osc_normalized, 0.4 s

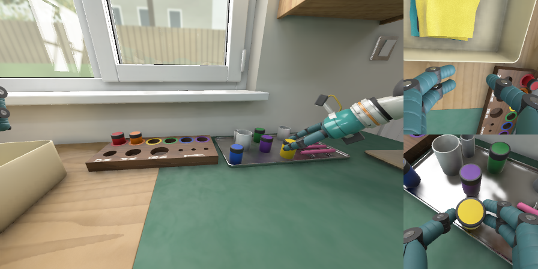R 496 -357 56, 61 37 -70, 51 -86 -1, 33, tips 0 -26 145, 12 24 147, -12 24 147. L 446 264 163, 18 -1 -98, 98 0 18, 42, tips 0 30 145, 12 -29 147, -12 -29 147. Base. Head -12 22. Camera 199 -19 233, 91 -19 -37, -21 -98 0

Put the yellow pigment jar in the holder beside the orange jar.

[0.002, 0.003, 0.209, 0.000, 0.000, 0.000, 0.71, 0.000, 0.000, 0.000, 0.000, 0.000, 0.000, 0.000, 0.000, 0.000, 0.000, 0.000, 0.000, 0.000, 0.000, 0.000, 0.34, 0.000, 0.000, 0.000, 0.000, 0.000, 0.000, 0.000, 0.000, 0.000, 0.000, 0.000, 0.000, 0.000, 0.000]
